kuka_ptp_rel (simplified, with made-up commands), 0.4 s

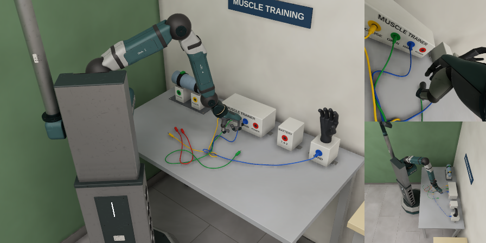R joints 77 60 108 -23 -3, 196 -515 91, -4 2 -100, 28 -96 -3, 11, tips 18 29 106, 17 66 108, 6 43 74. Torso joints 799. Base. Camera -1363 -349 1228, 83 3 -56, 0 -100 -6

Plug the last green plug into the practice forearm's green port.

PTP_REL {A1 6.53, A2 5.79, A3 2.53, A4 -14.25, A5 27.86}
GRIP(10.7)
